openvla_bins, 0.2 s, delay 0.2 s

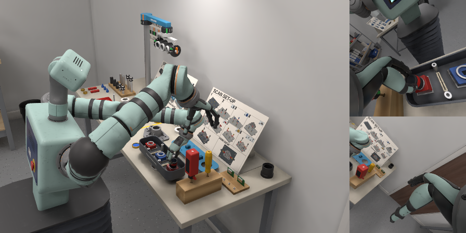R 75 34 994, -1 89 46, 87 -22 45, 81, tips 13 -10 103, 18 89 104, 3 90 105. L -7 185 1464, -9 80 60, 62 -42 66, 29, tips 13 -19 104, 18 -59 105, 4 -62 105. Base. Camera 1746, 1 -89 -46

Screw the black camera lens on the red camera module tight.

128 128 128 128 128 128 255 128 128 128 128 128 128 128 128 128 128 128 128 128 128 128 23 128 128 128 128 128 128 128 128 128 128 128 128
